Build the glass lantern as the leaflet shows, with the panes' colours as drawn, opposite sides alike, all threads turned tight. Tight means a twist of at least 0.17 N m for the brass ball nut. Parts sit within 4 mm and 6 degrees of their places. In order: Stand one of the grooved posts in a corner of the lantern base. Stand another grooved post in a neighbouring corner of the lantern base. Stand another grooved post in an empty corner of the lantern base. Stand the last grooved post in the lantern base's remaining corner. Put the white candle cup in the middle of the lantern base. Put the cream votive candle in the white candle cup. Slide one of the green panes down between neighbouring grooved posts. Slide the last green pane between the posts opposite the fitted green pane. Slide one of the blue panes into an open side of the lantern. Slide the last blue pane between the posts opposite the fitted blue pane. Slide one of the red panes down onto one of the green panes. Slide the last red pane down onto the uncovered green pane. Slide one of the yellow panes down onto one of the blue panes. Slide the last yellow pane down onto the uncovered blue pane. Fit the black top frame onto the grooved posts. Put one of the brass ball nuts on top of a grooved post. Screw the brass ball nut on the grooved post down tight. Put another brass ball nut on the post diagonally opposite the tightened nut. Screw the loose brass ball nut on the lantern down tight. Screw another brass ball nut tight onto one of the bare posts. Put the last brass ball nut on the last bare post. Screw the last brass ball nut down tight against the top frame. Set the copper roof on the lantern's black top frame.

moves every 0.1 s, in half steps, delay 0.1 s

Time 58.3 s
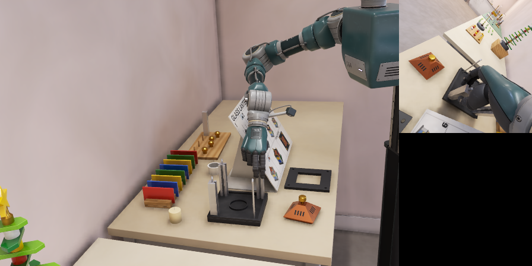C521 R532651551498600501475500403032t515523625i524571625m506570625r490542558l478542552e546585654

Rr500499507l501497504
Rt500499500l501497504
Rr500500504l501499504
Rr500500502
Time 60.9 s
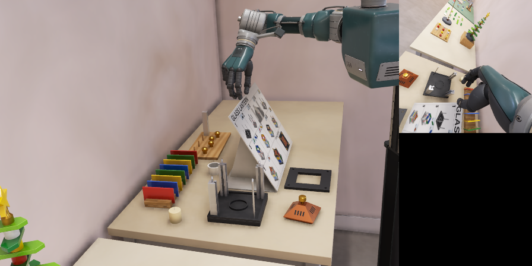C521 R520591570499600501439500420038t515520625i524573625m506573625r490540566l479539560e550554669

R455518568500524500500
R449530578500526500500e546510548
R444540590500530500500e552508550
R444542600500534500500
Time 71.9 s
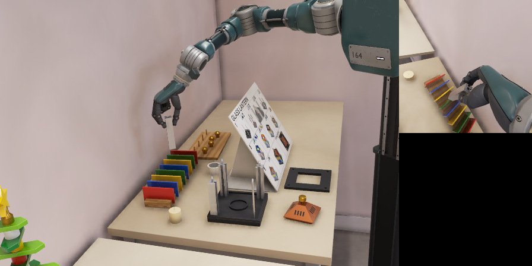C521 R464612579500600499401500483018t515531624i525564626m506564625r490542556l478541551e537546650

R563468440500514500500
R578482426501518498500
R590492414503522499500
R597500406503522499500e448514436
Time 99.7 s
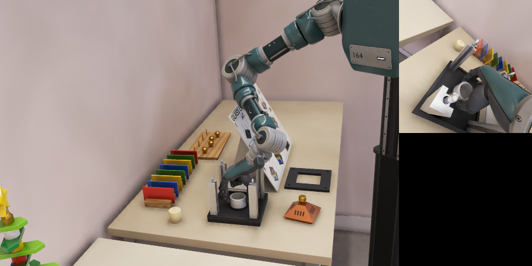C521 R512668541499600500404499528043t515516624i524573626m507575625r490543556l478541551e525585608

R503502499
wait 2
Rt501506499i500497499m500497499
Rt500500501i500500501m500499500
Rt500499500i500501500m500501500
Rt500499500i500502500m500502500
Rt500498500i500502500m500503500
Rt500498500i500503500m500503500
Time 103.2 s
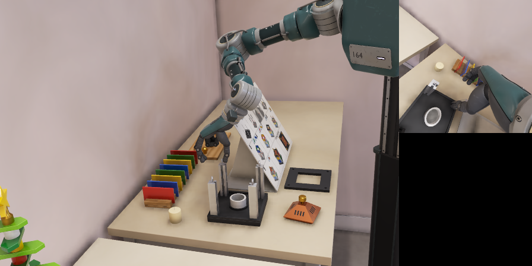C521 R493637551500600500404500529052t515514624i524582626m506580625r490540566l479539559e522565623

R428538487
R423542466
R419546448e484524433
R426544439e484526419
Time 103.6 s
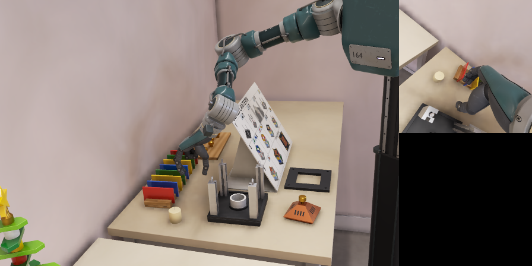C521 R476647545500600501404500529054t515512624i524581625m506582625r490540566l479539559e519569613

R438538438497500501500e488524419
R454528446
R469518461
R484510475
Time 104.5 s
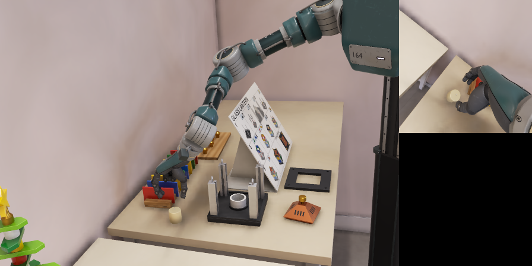C521 R463654533500600499404500529054t515512624i524581625m506582625r490540566l479539559e518574597

Re493490492
Re487474486
R504496497e482460482
R504498497e483458480
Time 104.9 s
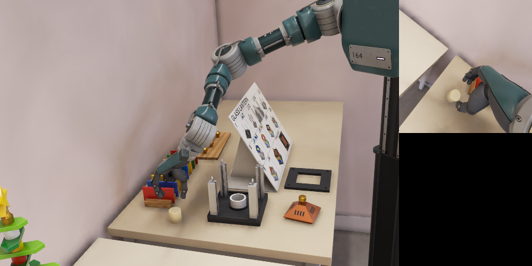C521 R463654532500600499404500529054t515512624i524581625m506582625r490540566l479539559e515569596

Re485460476
Re486458475
R504498502e488458476
R504498500e490462472
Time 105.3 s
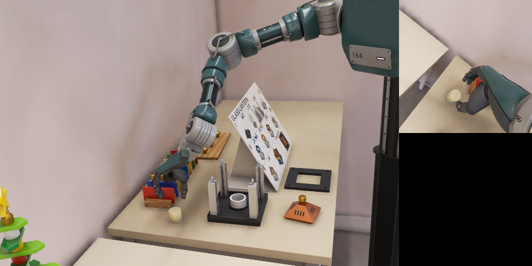C521 R463654532500600499404500529054t515512624i524581625m506582625r490540566l479539559e513560591

Re492464469
Re494464465
Re496466469
R502498501
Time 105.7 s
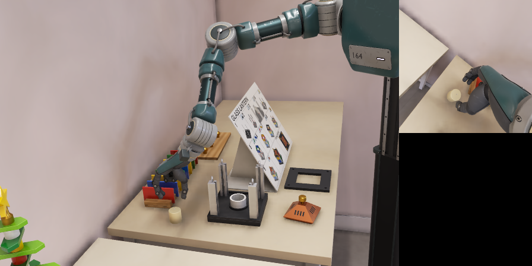C521 R463654532500600499404500529054t515512624i524581625m506582625r490540566l479539559e511554586

hold
hold
hold
hold
R504516500
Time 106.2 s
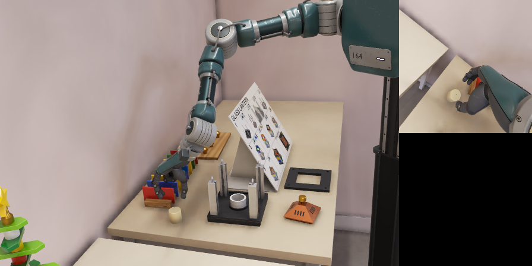C521 R463654532500600499404500529054t515512624i524581625m506582625r490540566l479539559e511551585

R504536500502502501500e507540495
R504552502e512564499
R501558503e514564496
R503548504500500500500e512548490
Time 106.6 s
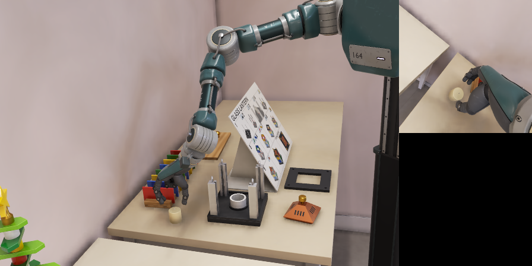C521 R463663533500600500404500529054t515512624i524581625m506582625r490540566l479539559e513562584

R503532499
R503514499
hold
hold
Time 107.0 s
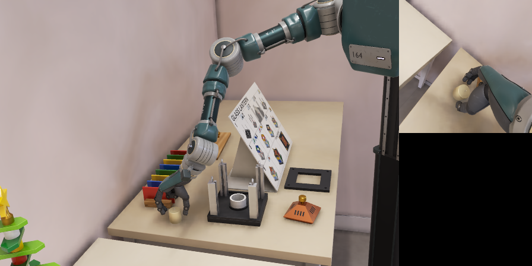C521 R463669533500600500404500529054t515512624i524581625m506582625r490540566l479539559e514565582

Rt500503500i500497500m500498500
Rt500505500i500495500m500495500
Rt500505500i500495500
Rt500504500i500495500m500495500
Rt500504500i500496500m500496500
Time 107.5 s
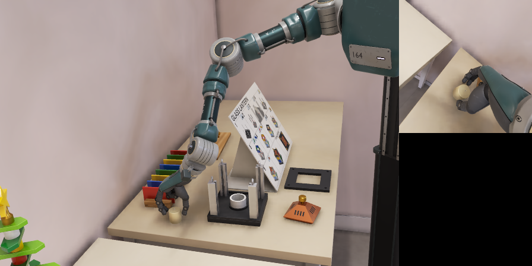C521 R463669533500600500404500529045t515517624i524576625m506577625r490540566l479539559e514565583

Ri500496500m500496500
Rt500504500i500496500m500496500
Rt500504500i500496500m500496500
Rt500504500i500496500m500496500
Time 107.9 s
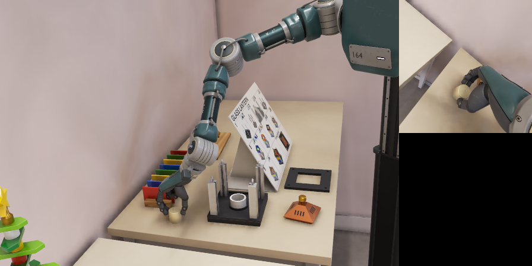C521 R463669533500600500404500529035t515521624i524571625m506572625r490540566l479539559e514565583

Rt500499500i500496500m500496500
Rt500501500i499500500m501500500
Rt500507499i499499499m500499499r500500498l500500499
Rt501513498i499497499m500497499r500500497l500500497
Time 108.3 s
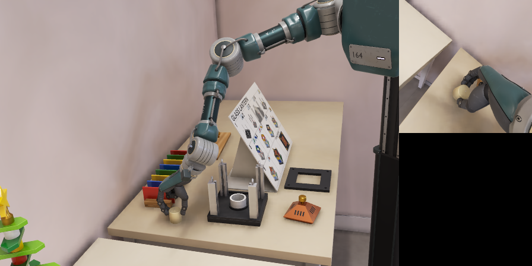C521 R463669533500600500404500529033t515521624i523569625m506570625r490540566l479539559e514565583

Ri500495499m500496499r500500497
Rt501511498i500494499m500494498r500500497l501500497
Rr500500497
Ri499494499r500500497l500500498
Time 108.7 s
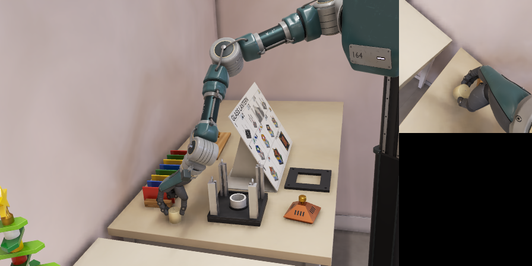C521 R463669533500600500404500529031t515523624i524569625m506570625r490540562l479540556e514565583

Rr500500497l500500498
hold
R503496499r500501497l500501498
R503482499
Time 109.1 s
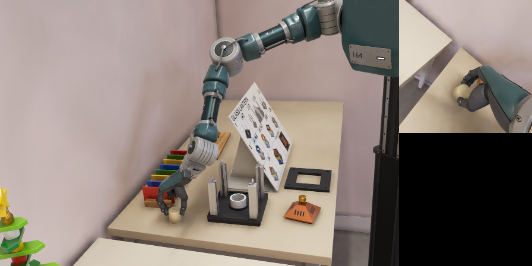C521 R463669533500600500404500529031t515523624i524569625m506570625r491540559l479540553e514565583

R505462503
R514442512r499501499l500501499
R525428525e487446550
R542424545e490440570
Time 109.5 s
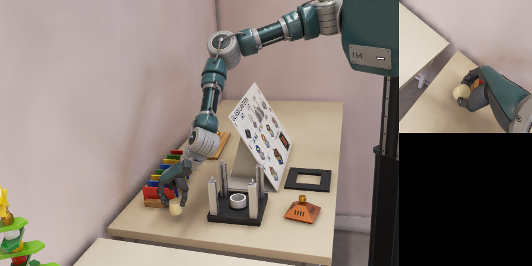C521 R466658535500600500404500529031t515523624i524569625m506570625r490542557l478541552e512557590

R558426562r500501499
R567432567e510470600
R569438561
R571444546503498499500
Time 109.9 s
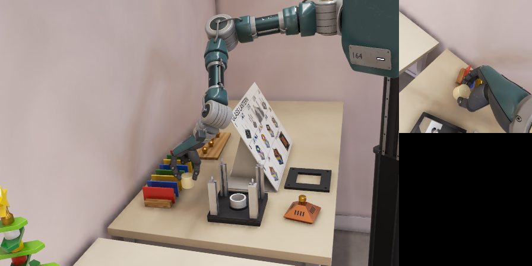C521 R478644549500600500404500530031t515523624i524569625m506570625r490542556l478541551e514549610

R570448526
R571450506
R577448491e503482508
R582448473e494480486
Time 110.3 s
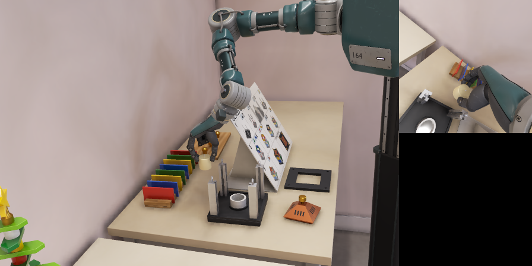C521 R493632551499600500404499529031t515523624i524569625m506570625r490542556l478541551e515545617

R585450459e488484467
R580462456e487494457
R568480461e488502455
R549506472e491512457
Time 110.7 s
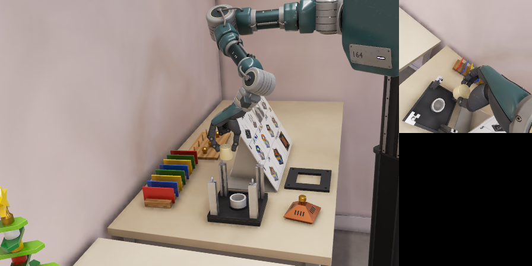C521 R509625543499600501404499529031t515523624i524569625m506570625r490542556l478541551e513543608

R533526481
R518546491
R508560497
R503566499
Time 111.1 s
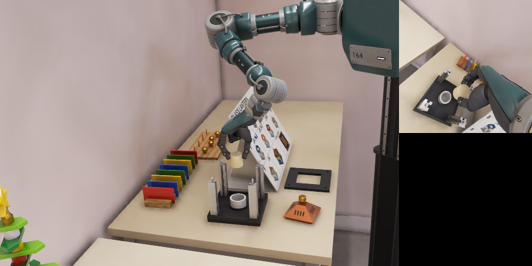C521 R513633541500600501404500529031t515523624i524569625m506569625r490542556l478541551e512549602

R503566499e501534485
R503564499e502530483
R503562499
R503552499e507540499
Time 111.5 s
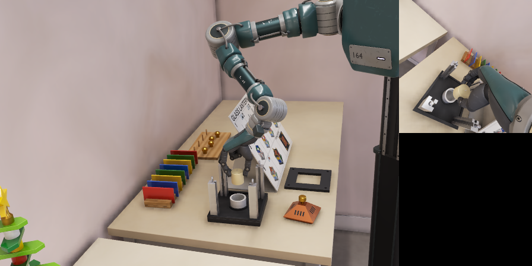C521 R513648541500600501404500529031t515523624i524569625m506569625r490542556l478541551e512556598

R503540499e509540505
R503520499e507526508
R503506499e503510506
Re500500504
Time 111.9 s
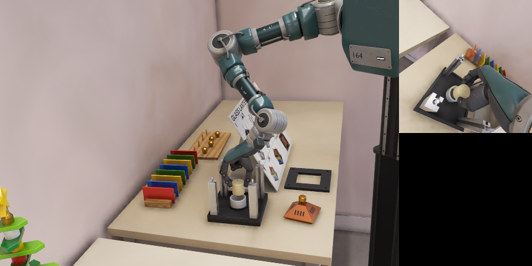C521 R513653541500600501404500529031t515523624i524569625m506569625r490542556l478541551e514562599

hold
hold
hold
R502508501496498500500
R499518502491498500500
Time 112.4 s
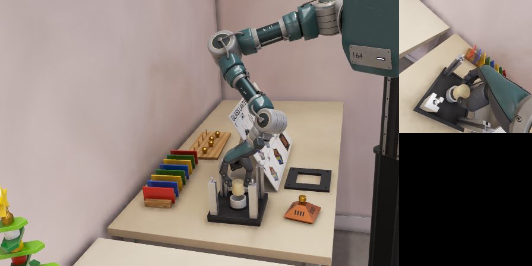C521 R513653541500600500404500528031t515523624i524569625m506569625r490542556l478541551e514562600

R500520504
R500514500
R502512496
R504510497
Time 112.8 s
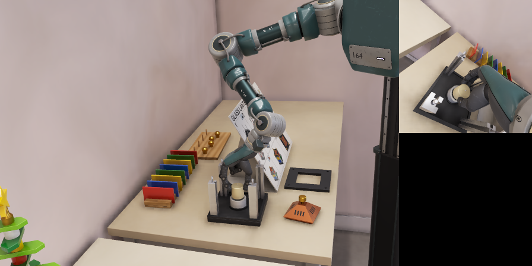C521 R513657541500600497404501528031t515523624i524569625m506569625r490542556l478541551e515564601

hold
R502500501
hold
hold
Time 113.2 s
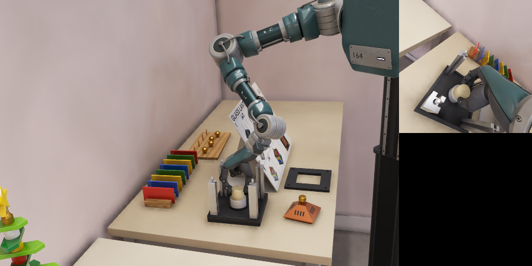C521 R513659541500600497404501528031t515523624i524569625m506569625r490542556l478541551e515565601

R503512499
R503522499
R503522499
R503516499e500504496
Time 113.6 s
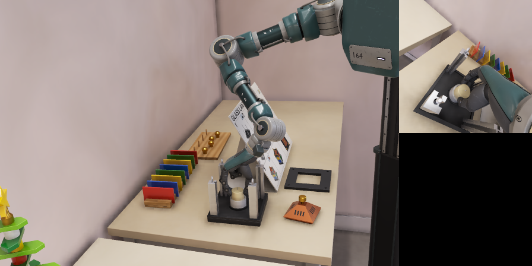C521 R513662541500600497404501528031t515523624i524569625m506569625r490542556l478541551e515567600

R503508499e500500496
Re500498500
hold
hold
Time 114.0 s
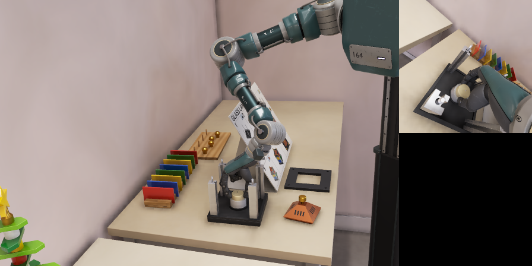C521 R513663541500600497404501528031t515523624i524569625m506569625r490542556l478541551e515567599

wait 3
Rt501508498i500496499m500497499
Rt500502500i500499500m500499500
Rt500499500i500501500m500501500
Rt500499500i500502500m500502500
Rt500499500i500503500m500503500
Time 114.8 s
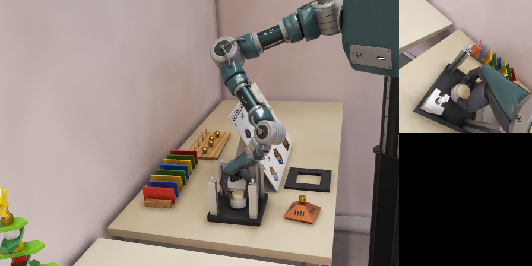C521 R513663541500600497404501528034t515521625i524570625m506570624r490542556l478541551e515567599

Rt500498500i500503500m500503500
Rt500495500i500507500m500506500r500499502l500499501
Rt500496500m500508501r500499504
R503500499m500507501l501498505
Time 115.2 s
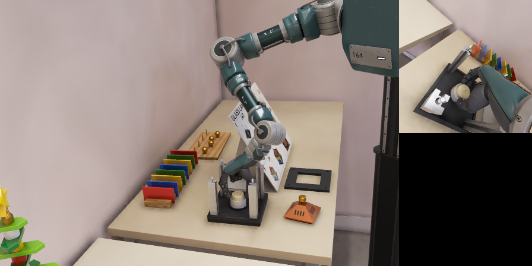C521 R513663541500600497404501528044t515517625i524576625m506576625r490541558l478541552e515567599

Rm500502501r500499506l500500504
Rm500499500l500499503
Rm500498500r500499505l500500502
Rr500500502
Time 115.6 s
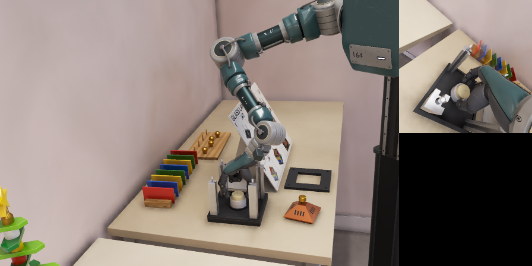C521 R513663541500600497404501528047t515516625i524577625m506578625r490540564l478539557e515567599

Rr500500502l501500502
hold
R503496499
R503480499l500500501
R503462499
R502444501e492466519
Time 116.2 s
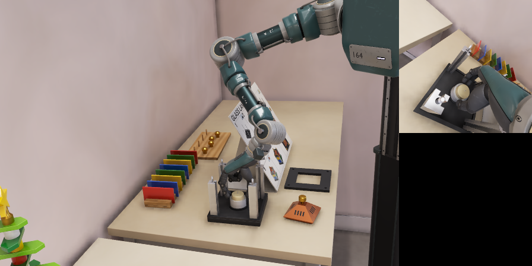C521 R513661541500600497404501528046t515516625i524577625m506577625r490540566l479539559e515565600

R502432501e492460520
R503424499e493458521
R503424499500500500500t500504500i500497500m500497500e495460522
R503428499t500509500i500492500m500491500e497462523
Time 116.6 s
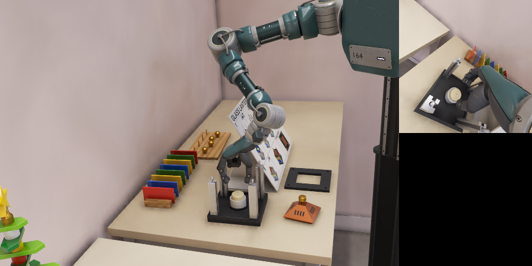C521 R513646541500600497404501528046t515516625i524577625m506577625r490540566l479539559e513557604

R500434500500498500500t500512500i500489500m500488500e499464524
R486444501500492500500t500512500i500489500m500488500e501462528
R466460505500484500500t500502499i500499500m500499499r500500499
R439480509502470501500t501507498i499497499m500497499r500500498l500500499
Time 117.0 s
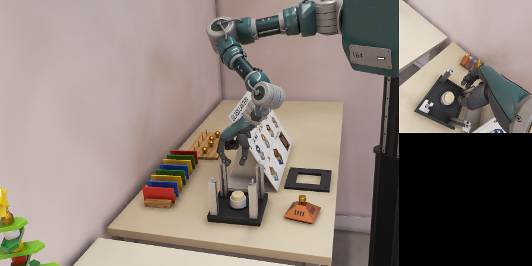C521 R511634541500600496403501525023t515528625i524566625m506565625r490540566l479539559e513551608

R417494511502454501500t500503500i500496500m500498500r500500499l501500500
R405508513502442501500t500502500i500498500m500498500
R403516517499436502500t500505499i500497500m500497499r500501498l500500499e522480557
R412520526499436502500t500499500i500501500m500501500r500500501l500500501
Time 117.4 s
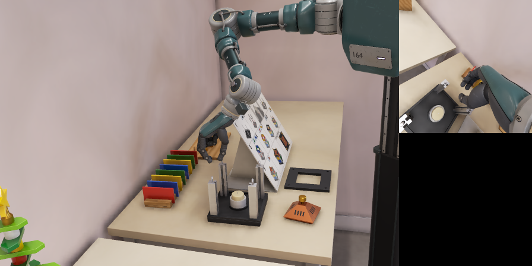C521 R492633544502600498401502489016t515532624i524563625m506563625r490540565l479539559e518544622

R422520536501440503500t500502500i500499500m500499500r500500501l500499500e522494548
R434522549501444503500t500498501m500500501l500500501e525506547
R443520556499444502500t500501500m500499500e523506542
R460516549498456504500t500498501i500500501m500500501
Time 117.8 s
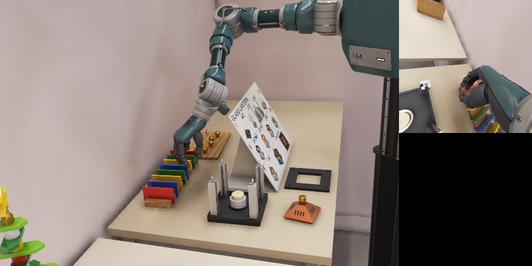C521 R476638553502600500415502448014t515533624i524562625m506562625r490540566l479539559e522544632

R476510533498472504500
R488506523499480502500
R489506521500484500500
R491508522500484500500
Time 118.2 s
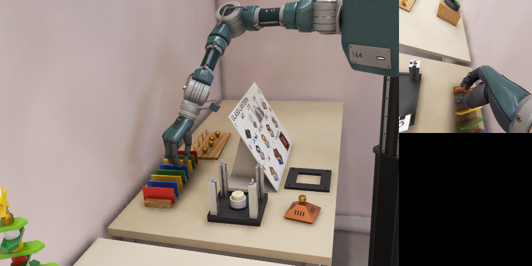C521 R470640560501600499428501431015t515532625i524562626m506562626r490540566l479539560e523541632

R491506522499484502500e493486487
R490504524501482503500e502504501
R489506526502480501500e506520510
R489508530502476501500
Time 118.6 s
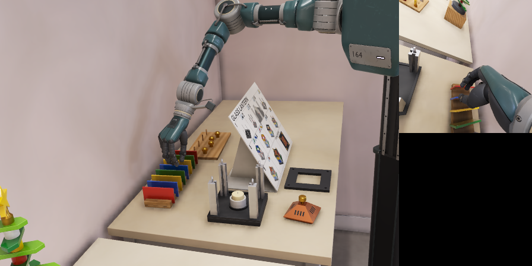C521 R467642565501600500437500422015t515532625i524562626m506562626r490540566l479539560e523541632

R488508536499472502500
R488510544499470502500
R487508543499470502500
R486508544501468503500
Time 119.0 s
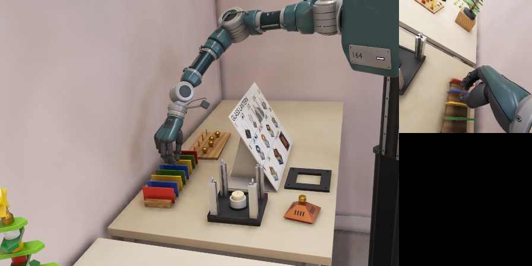C521 R464644572501600500451500413015t515532625i524562626m506562626r490540566l479539560e526549637

R484512557501468503500
R482514565499472502500
R487512554500482500500
R495508536502492501500
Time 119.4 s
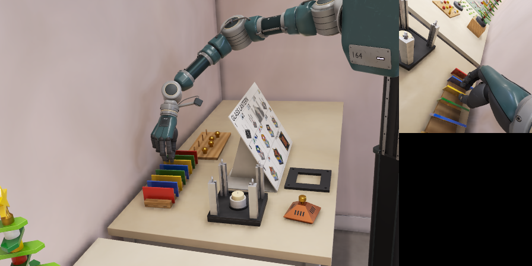C521 R459647586500600499473499404015t515532625i524562626m506562626r490540566l479539560e527556637

R501504516
hold
hold
hold
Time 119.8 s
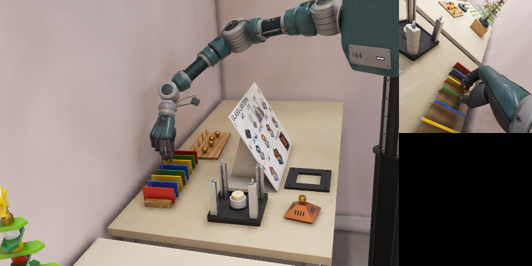C521 R459648589500600500475500403015t515532625i524562626m506562626r490540566l479539560e527557637

hold
R503518499
R504540497500498500500
R505556498e498552474
R505560498e502560474
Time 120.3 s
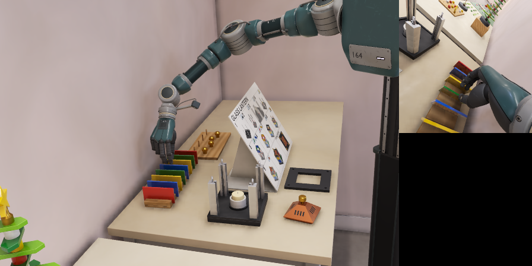C521 R458652589500600500475500403015t515532625i524562626m506562626r490540566l479539560e527560635

R506552501
R504536500
R503516499
hold
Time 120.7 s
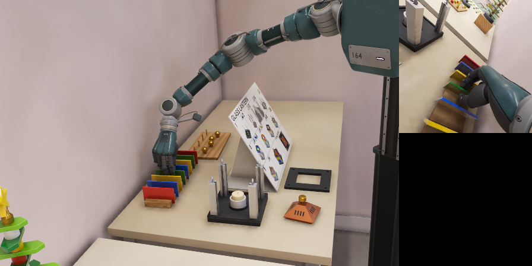C521 R459664589500600500476500403015t515532625i524562626m506562626r490540566l479539560e527570630

hold
hold
hold
R503498499t500504500i500495500m500496500
